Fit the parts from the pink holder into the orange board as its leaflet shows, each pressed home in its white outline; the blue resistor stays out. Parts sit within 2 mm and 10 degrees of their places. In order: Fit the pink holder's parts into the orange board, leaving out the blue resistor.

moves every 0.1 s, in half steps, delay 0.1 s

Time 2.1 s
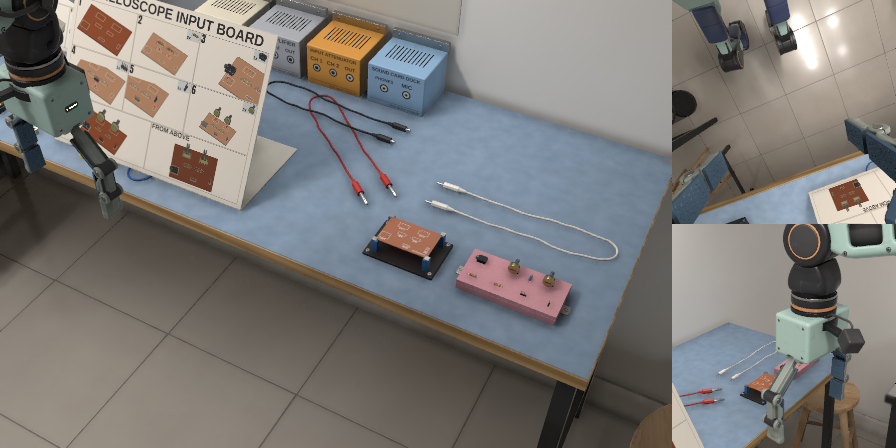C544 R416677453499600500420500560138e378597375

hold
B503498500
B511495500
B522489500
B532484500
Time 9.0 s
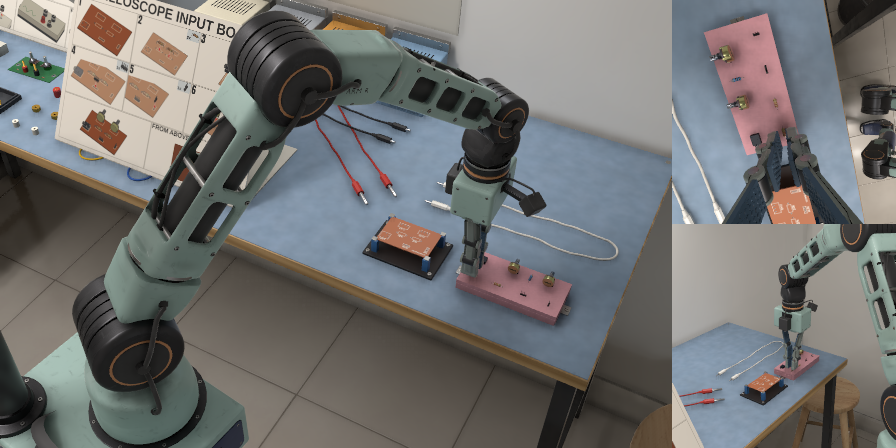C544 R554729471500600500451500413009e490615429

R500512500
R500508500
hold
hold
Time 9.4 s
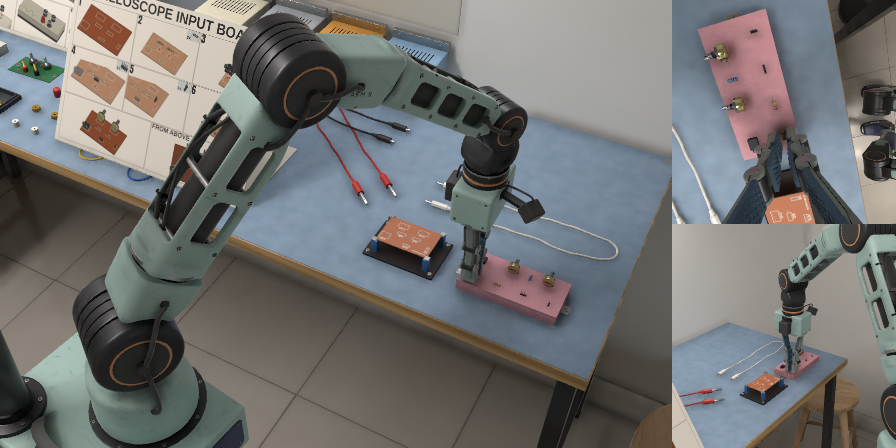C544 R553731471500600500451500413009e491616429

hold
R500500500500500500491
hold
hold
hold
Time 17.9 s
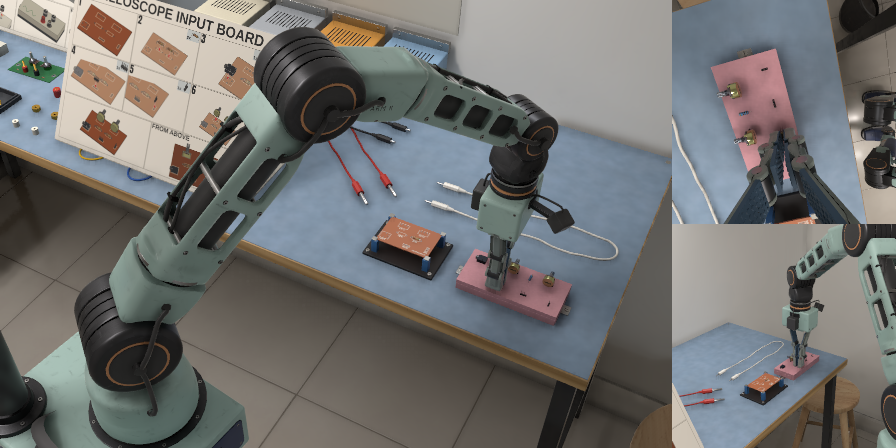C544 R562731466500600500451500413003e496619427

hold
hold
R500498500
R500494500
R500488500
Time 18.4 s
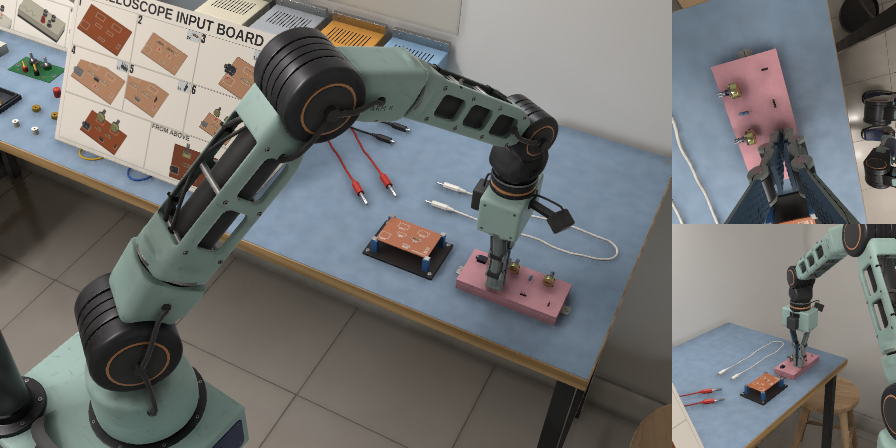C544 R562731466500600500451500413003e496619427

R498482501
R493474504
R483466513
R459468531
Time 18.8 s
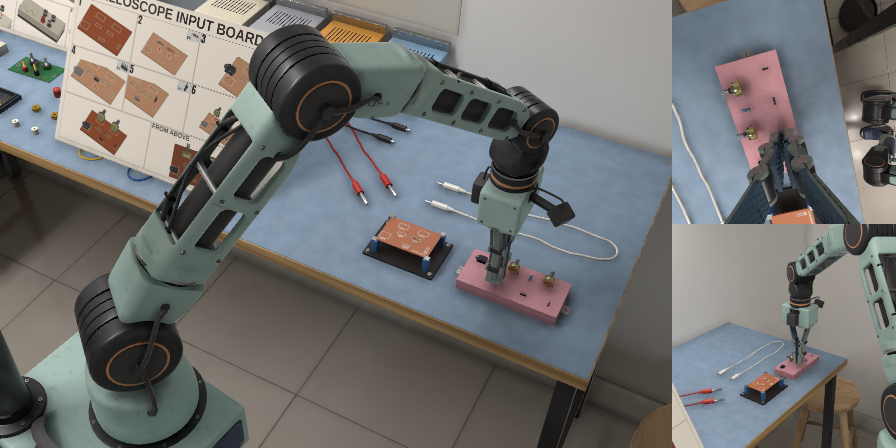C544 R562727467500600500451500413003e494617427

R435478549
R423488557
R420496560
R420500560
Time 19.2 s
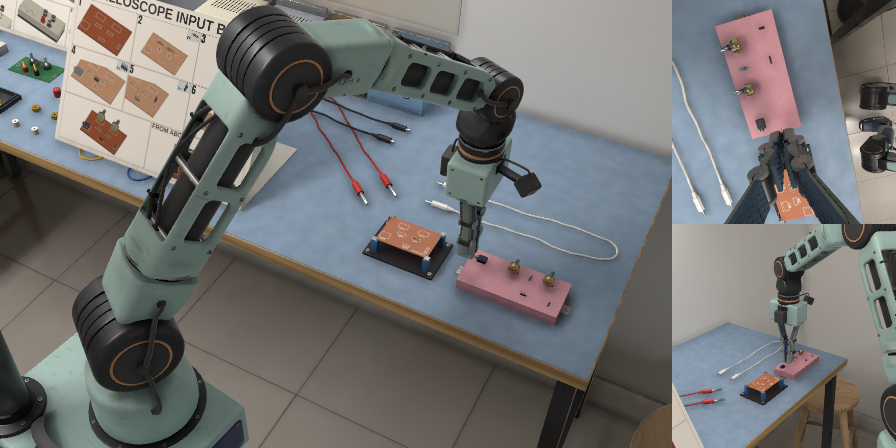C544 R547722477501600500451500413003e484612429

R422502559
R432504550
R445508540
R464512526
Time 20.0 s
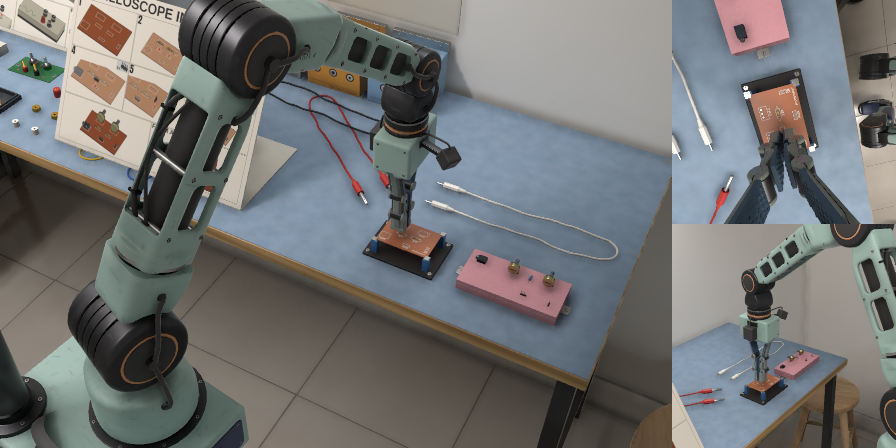C544 R527725491500600500451500413003e478610434

R502502499
hold
R500500500
hold
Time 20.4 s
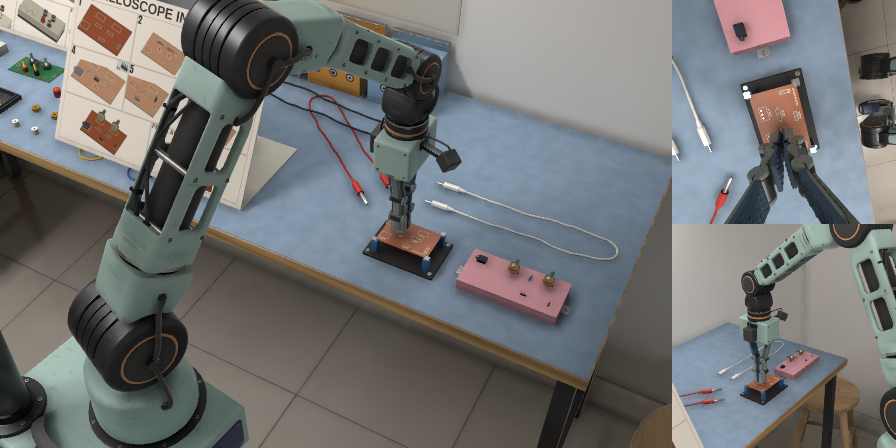C544 R527726491500600500451500413003e479611434

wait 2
R498500499
hold
R500500500
hold
R500500500500502500500
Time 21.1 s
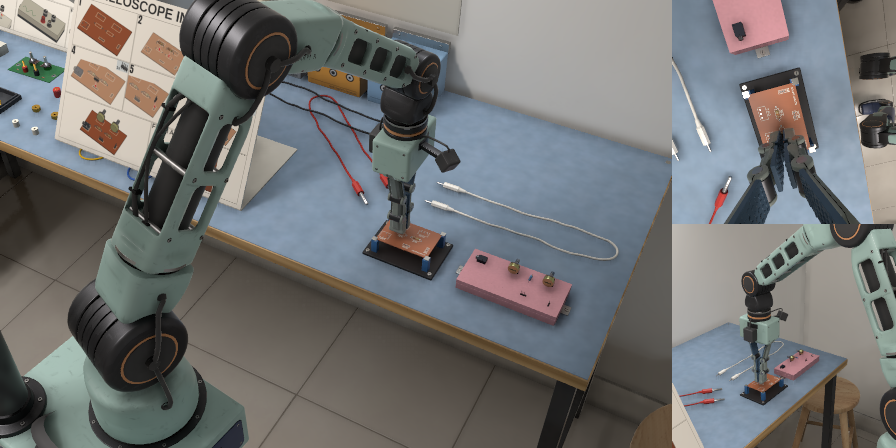C544 R527726491500600500451500413003e478610434

R500500500
R501504502
R502506501
R502508499
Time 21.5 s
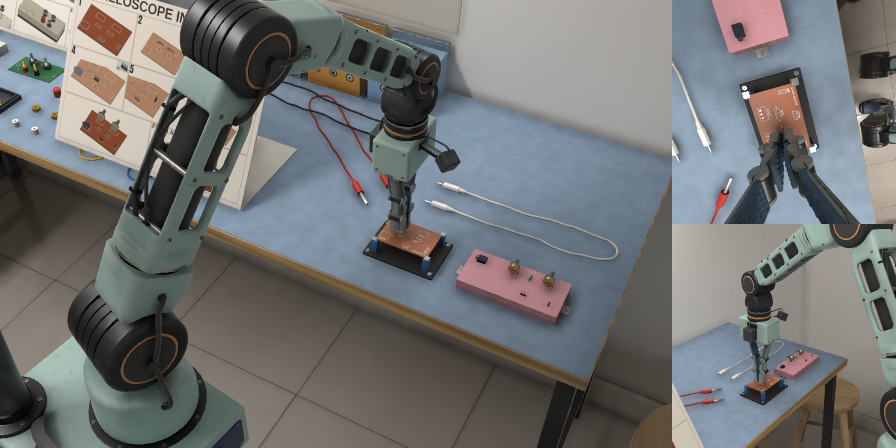C544 R527726491500600500450500413003e478610434

R500506500
R500506500
R500504500
hold
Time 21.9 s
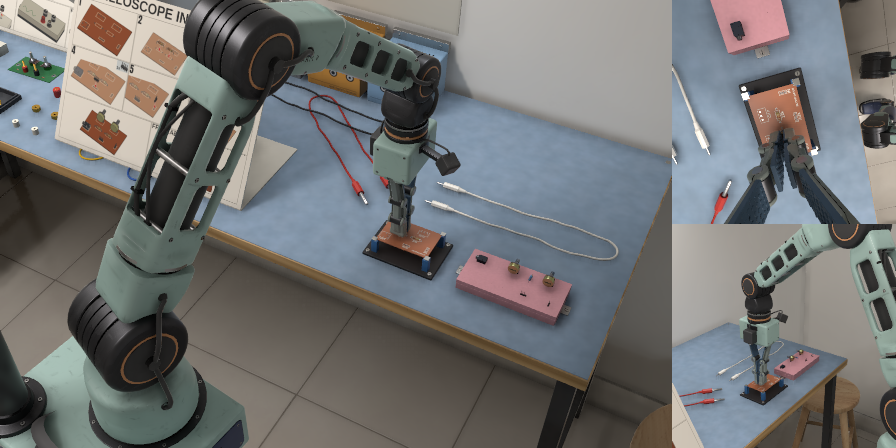C544 R527727491500600500450500413003e479611435

hold
R500502500
R500506500e495500506
R500506500
R500506500
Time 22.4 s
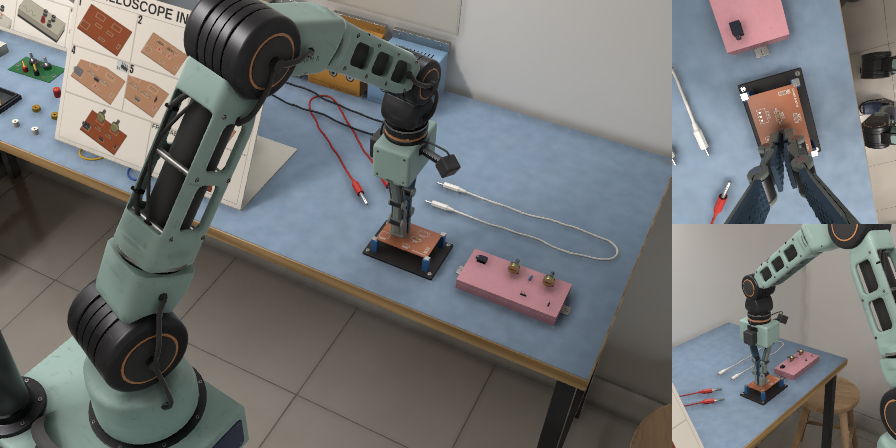C544 R527728491500600500450500413003e479611435

hold
hold
R500504500
R500502500
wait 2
R500502500500500500510
R500502500500500500504
R500500500
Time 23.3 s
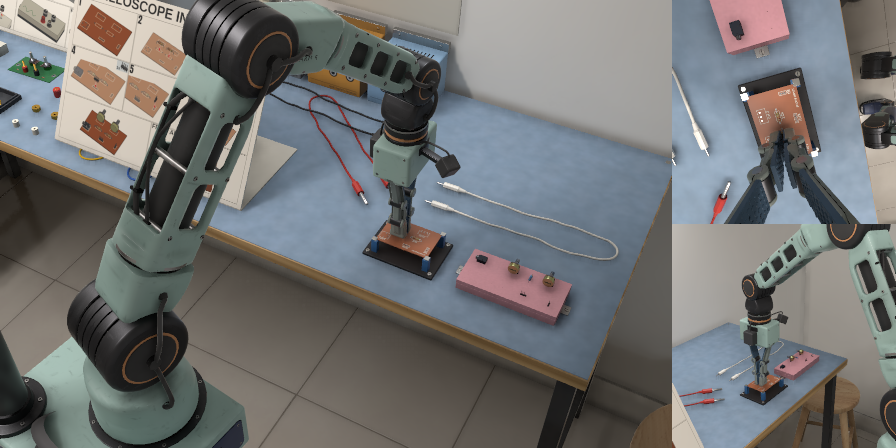C544 R527728491500600500450500413004e478611435

R501496502
R500490500
R498486501
R507480496
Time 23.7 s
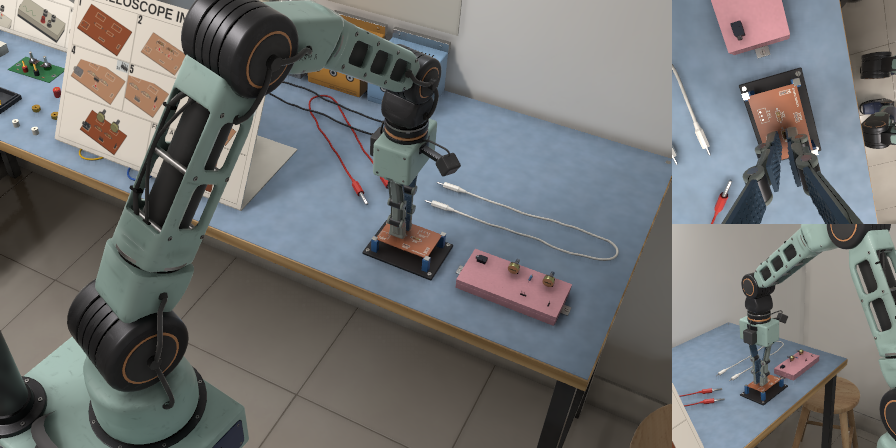C544 R527727491500600500450500413010e478611435

R524472491
R549476481500500500509
R574486469
R593496462
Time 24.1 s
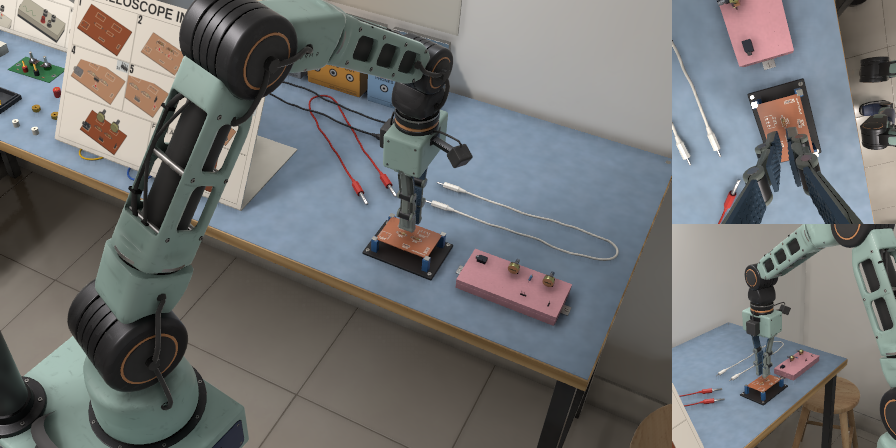C544 R532722490500600500451500413010e479610433

R597500460
R585504464
R565510472
R545514482
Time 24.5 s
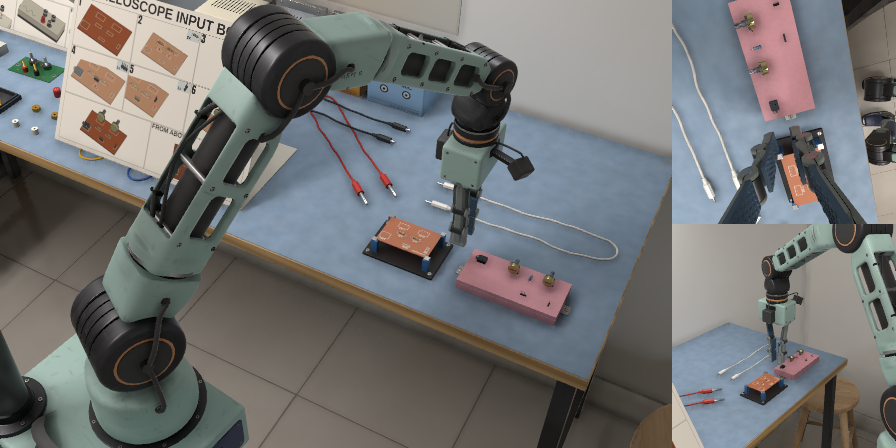C544 R552722482499600500451500413019e489616432

R522516491
R509512495
hold
hold
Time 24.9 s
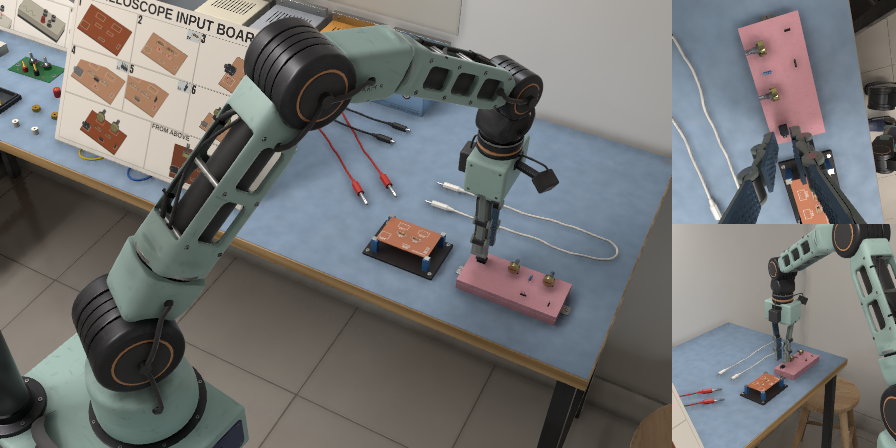C544 R559725479500600500450500413019e493619432

hold
R498514501
R498524501
R500524500
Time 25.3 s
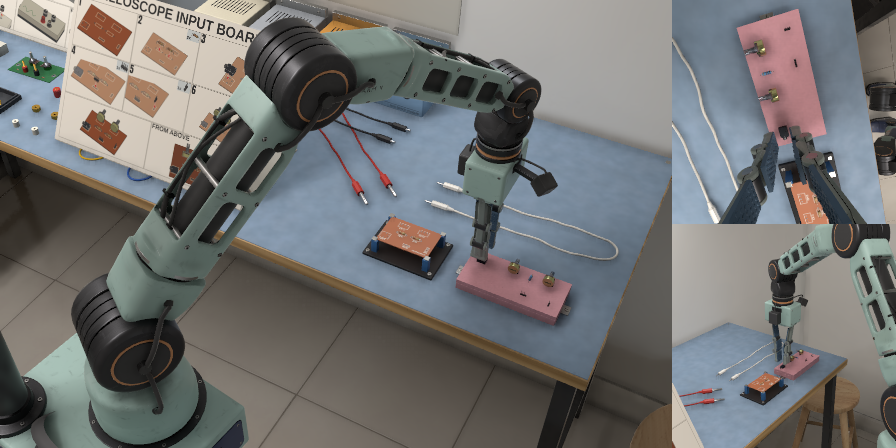C544 R558727479500600500450500413019e494619433

R500518500500498500500
R500512500
R500508500
hold
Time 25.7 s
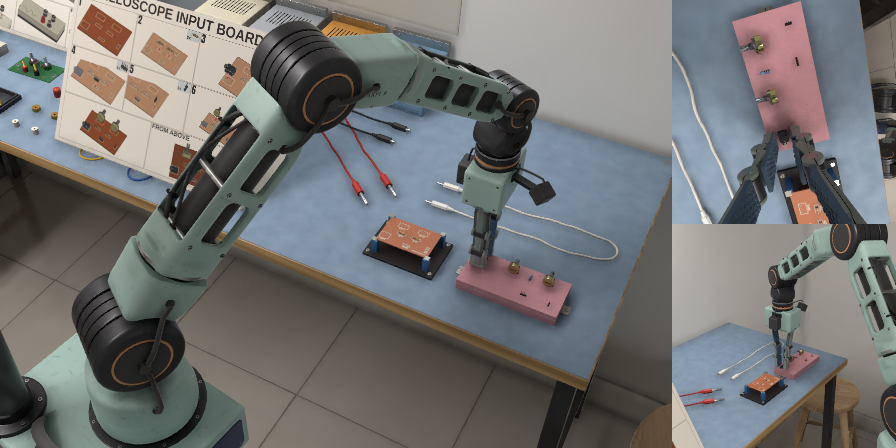C544 R558730479500600500451500413019e495620433

hold
hold
R500500500500500500481
hold
hold
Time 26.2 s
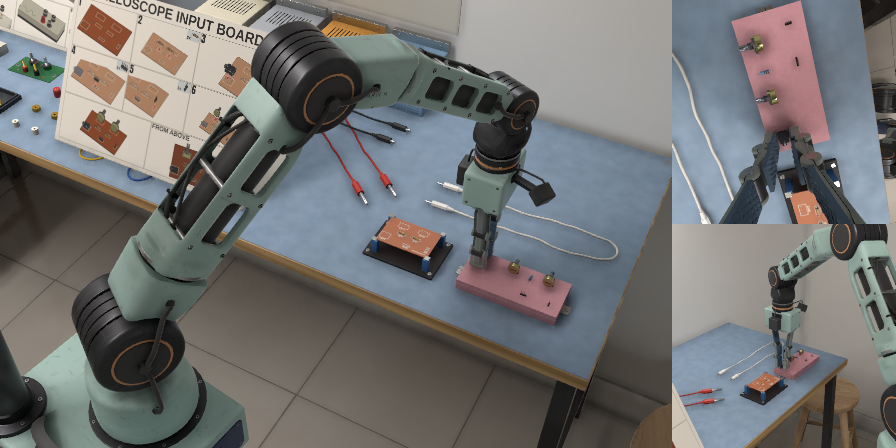C544 R558731479500600500451500413013e495621433

hold
hold
hold
R500500500
R500496500
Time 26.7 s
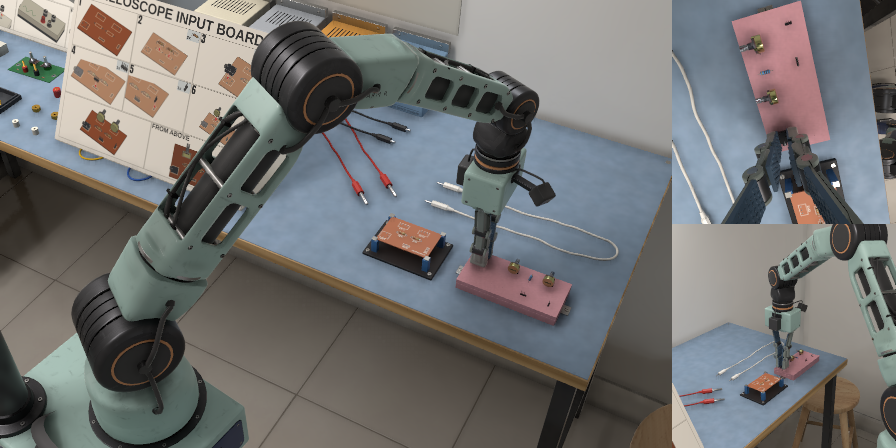C544 R558731479500600500451500413011e495621433

R500492500
R500488500
R496482501
R489470503
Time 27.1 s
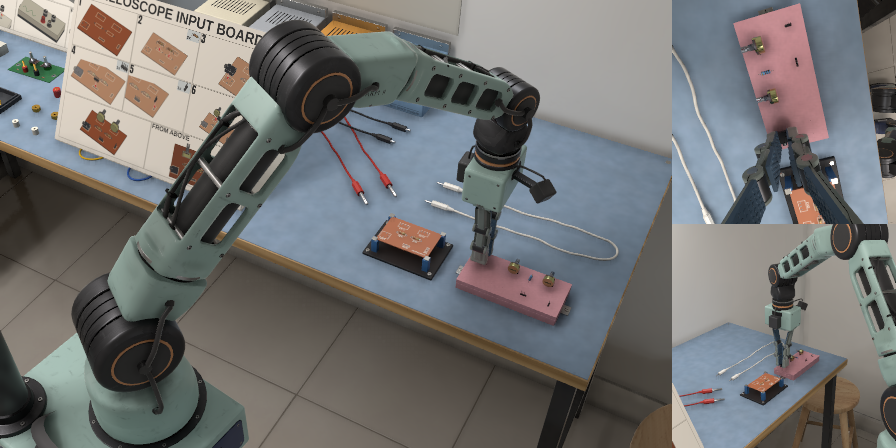C544 R558728479500600500451500413011e494620433

R470464511
R441470520
R420482526
R411490529
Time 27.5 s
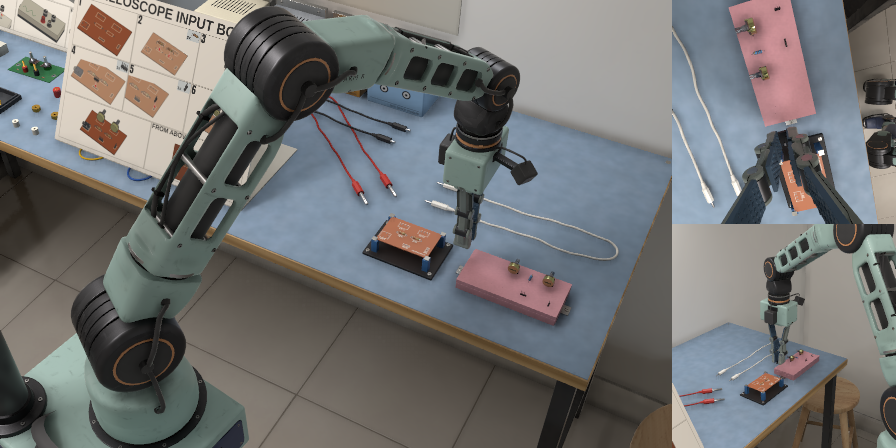C544 R549722482500600500451500413011e489615432

R413498529
R411502529
R418504527
R433508520
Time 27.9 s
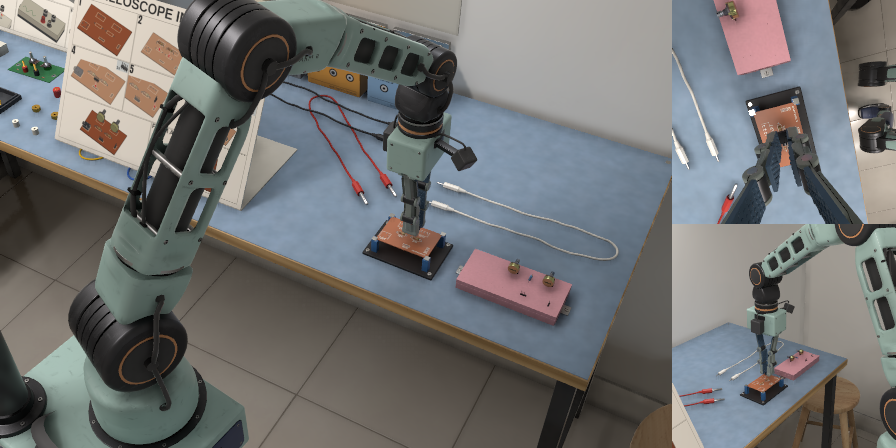C544 R529722488501600500451500413011e478609432

R454512514
R474512510501502502500
R487512506
R496512501
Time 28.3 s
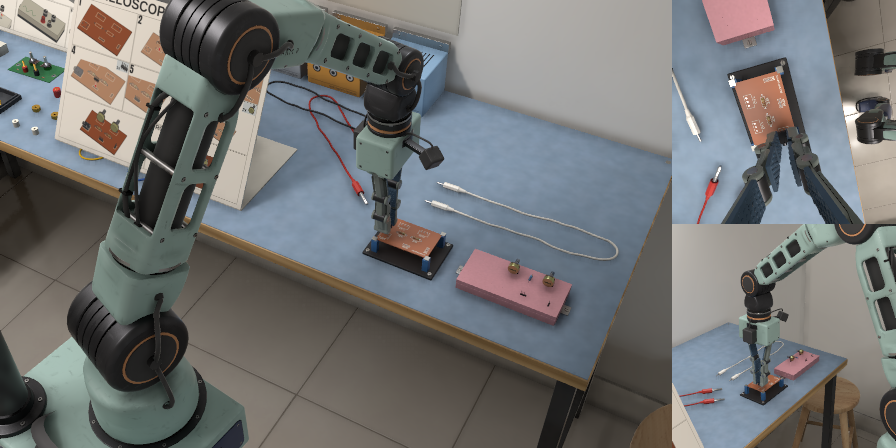C544 R520724491500600500450500413011e474608432

R500508500
hold
hold
R500502500
R500506500
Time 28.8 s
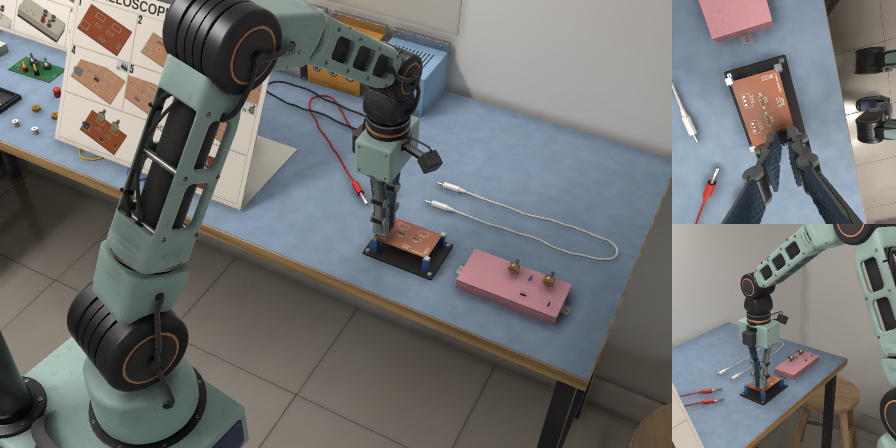C544 R520726491500600500450500413011e474608433

R499508498
R500508500
R500506500
R500504500
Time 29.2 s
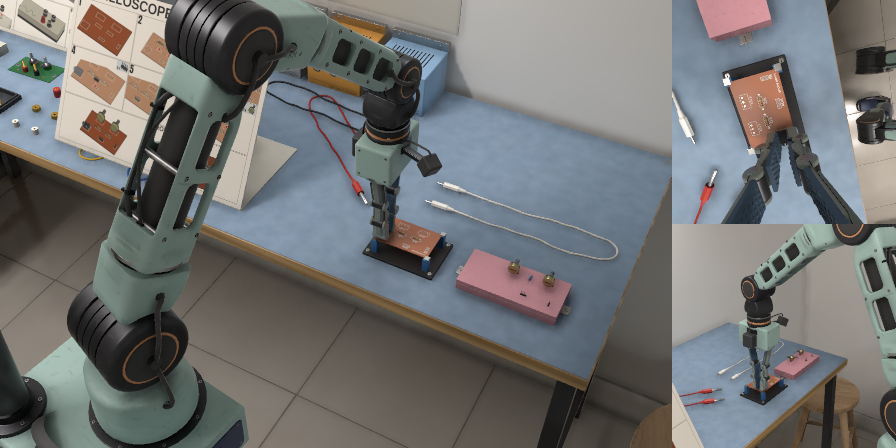C544 R520727490500600500450500413011e475609433

hold
R500502500
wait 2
R500506500
R500508500
R500512500
R500514500
hold
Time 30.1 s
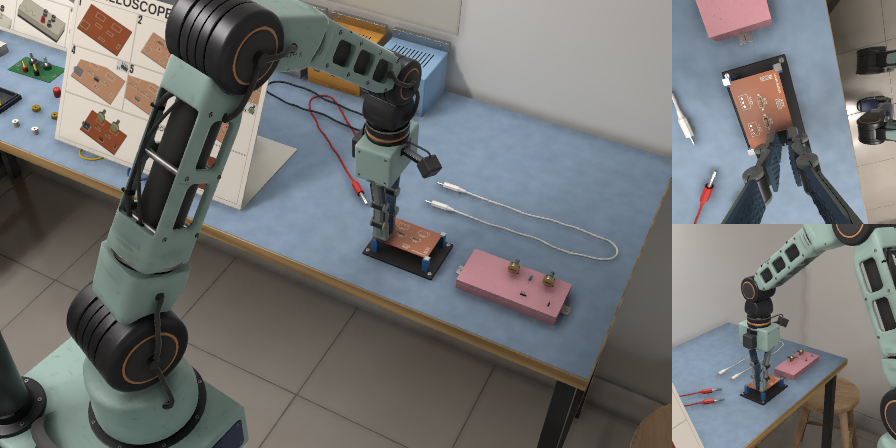C544 R520728490500600500450500413011e475609433

hold
R500508500
R500502500
R500500500
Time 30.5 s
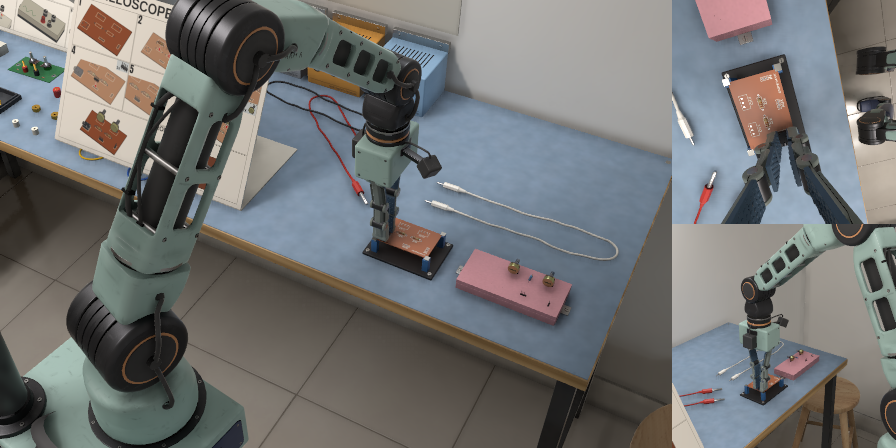C544 R520728490500600500450500413011e475609433

R500496500
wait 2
R500498500
R500500500500500500510
R500500500500500500505
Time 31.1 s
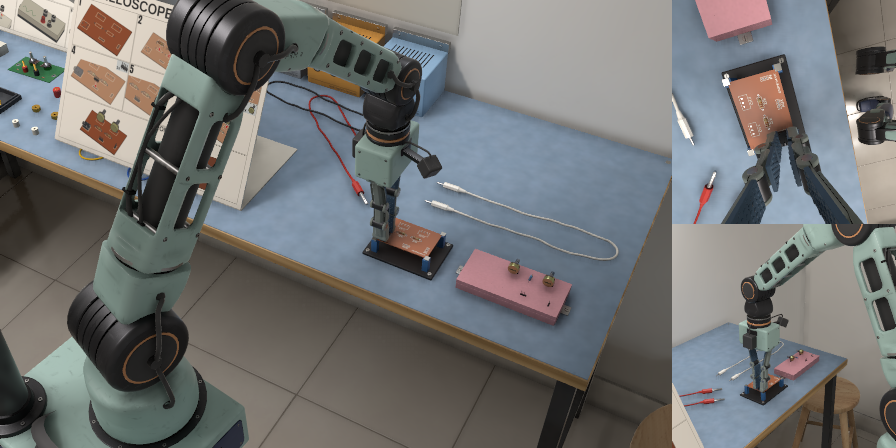C544 R520728490500600500450500413011e475609433

hold
hold
hold
R500496500
R500492500
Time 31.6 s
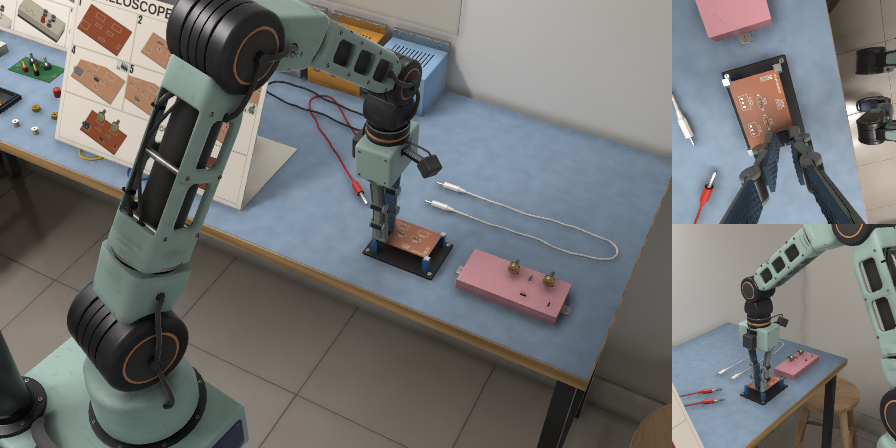C544 R520728490500600500450500413016e475609433

R500490500
R502486499
R516480491
R533476479
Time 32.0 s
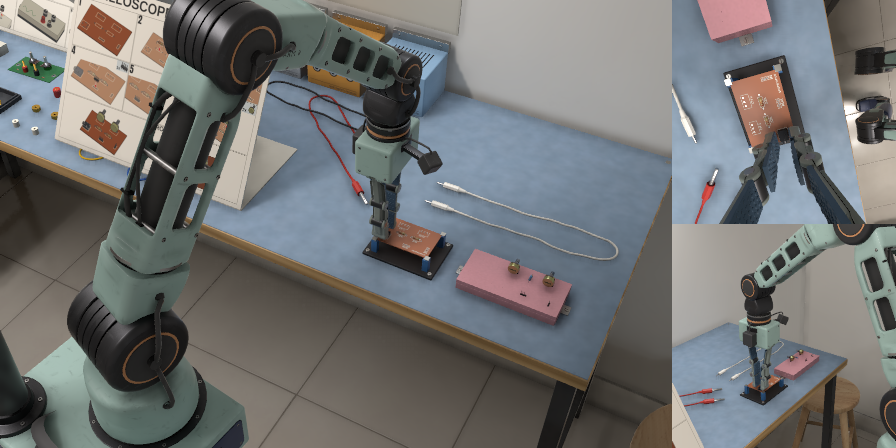C544 R520725490500600500450500413016e474608433

R560482463
R579492451500500500493
R588500444
R590500444
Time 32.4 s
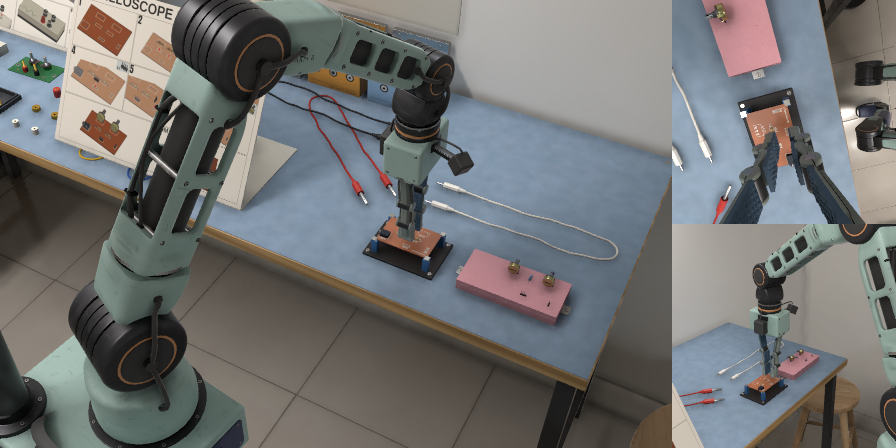C544 R533722483500600500450500413016e478609430

R588500446
R592500445
R590502446
R586504447
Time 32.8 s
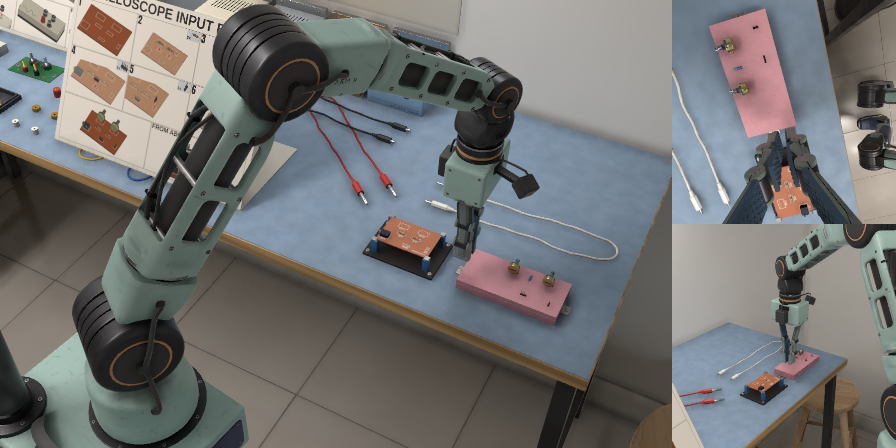C544 R553721472499600500451500413008e488613427

R570508456
R553512467e527522500
R530514483
R513516494
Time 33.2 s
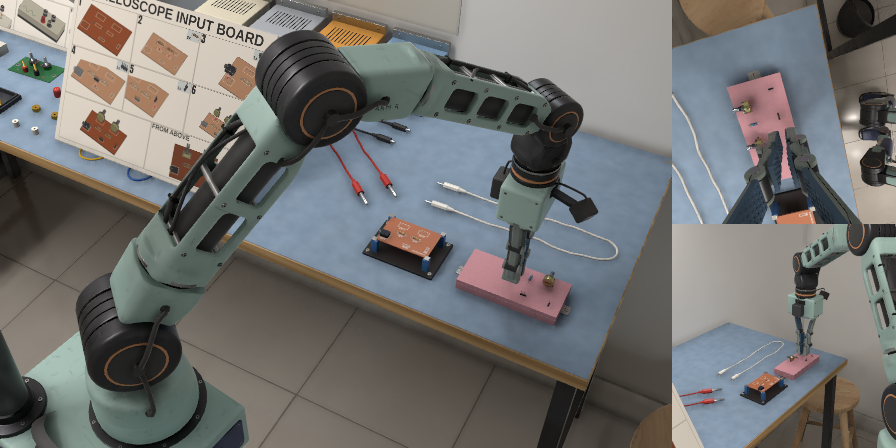C544 R569724462499600500450500413008e498620426

hold
hold
R500500500
hold
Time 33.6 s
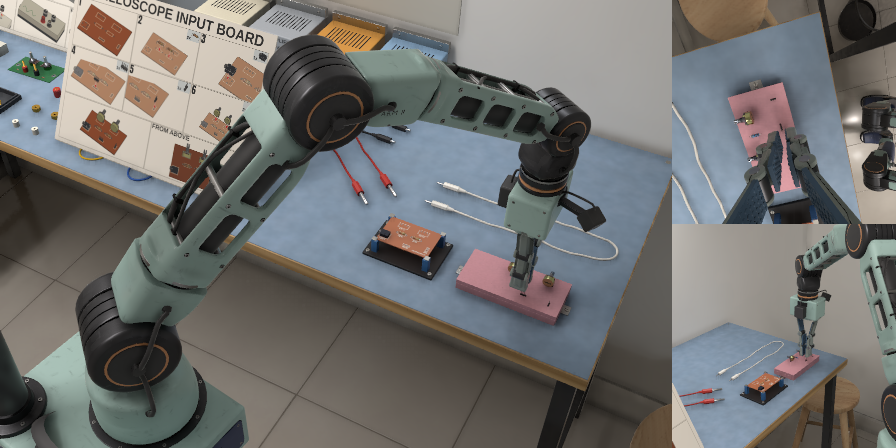C544 R570725461500600500450500413008e498620426

hold
hold
R501512502
R503524503
R502526501
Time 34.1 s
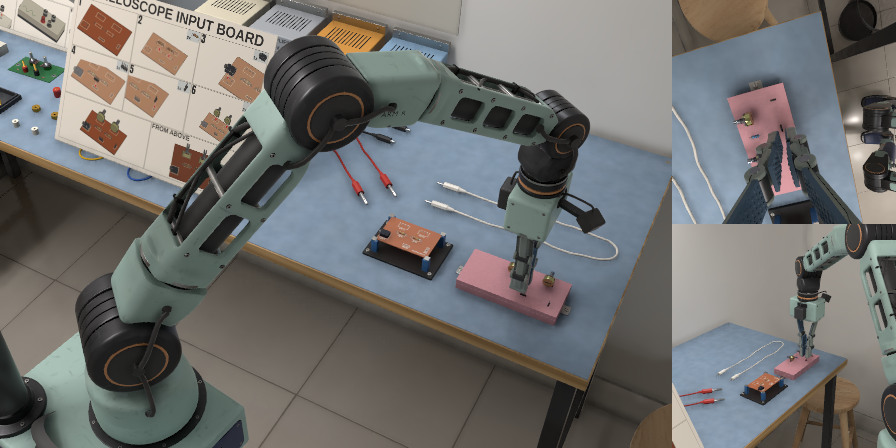C544 R570727461500600500450500413008e498620426

R500520500
R500512500
R500508500
hold
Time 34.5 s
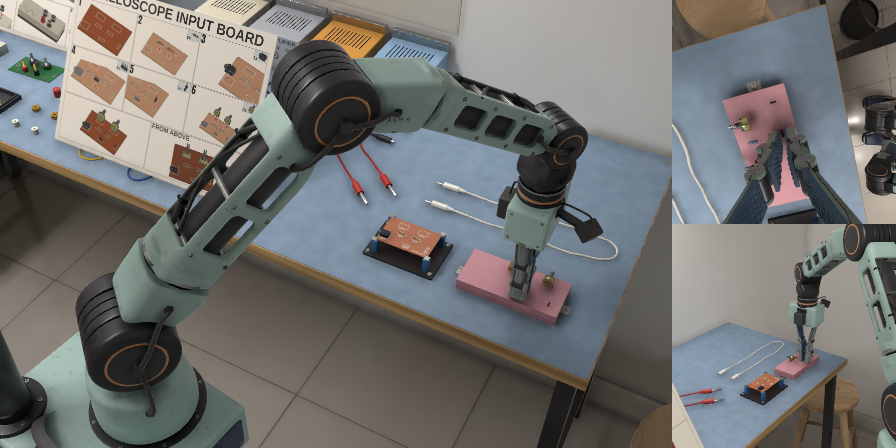C544 R571731462500600500450500413008e500622427

hold
hold
R501500502500500500492
hold
R500500500
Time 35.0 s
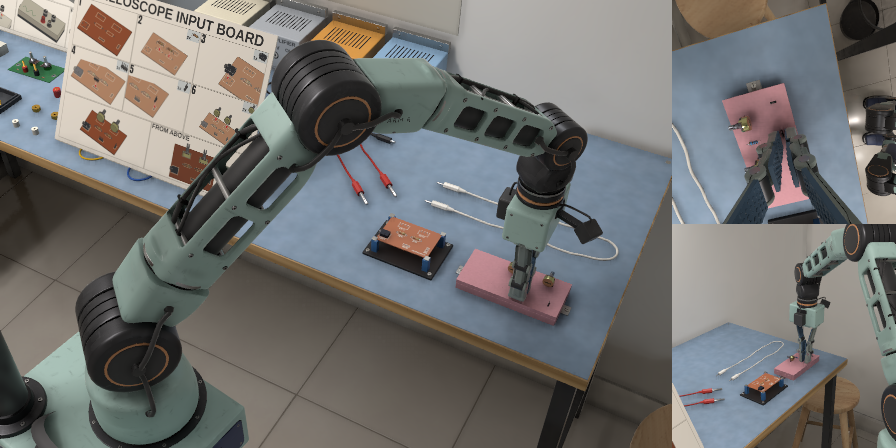C544 R571731462500600500450500413004e500622427

hold
hold
hold
R500498500
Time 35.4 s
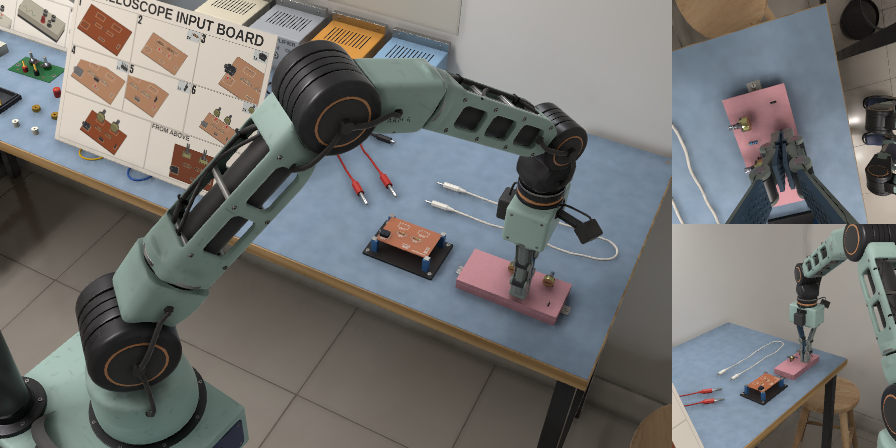C544 R571731462500600500450500413000e500622427

R500496500
R500492500
R500490500
R495480504
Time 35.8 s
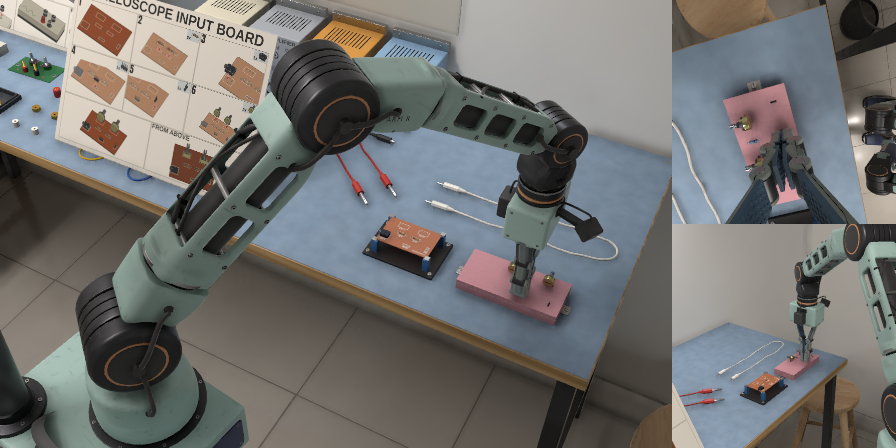C544 R571730462500600500450500413000e500622427

R486466508
R463460522
R434470537
R414484549
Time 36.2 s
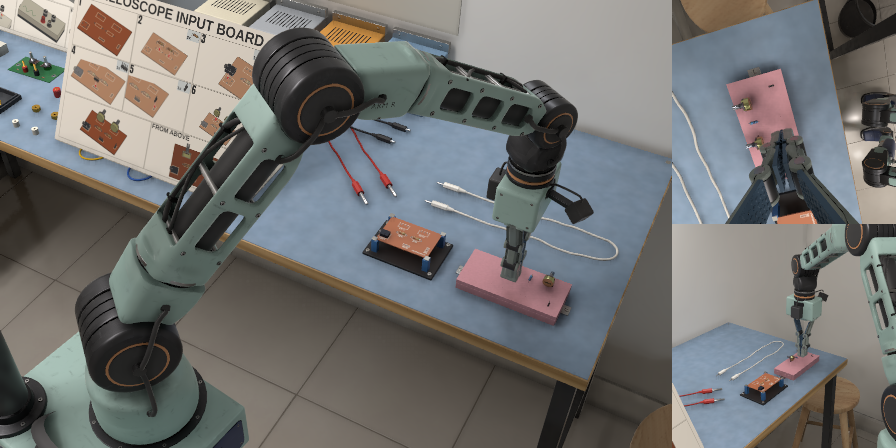C544 R562723466500600500450501413000e492616427

R407494553
R405498554
R405500554
R411502550
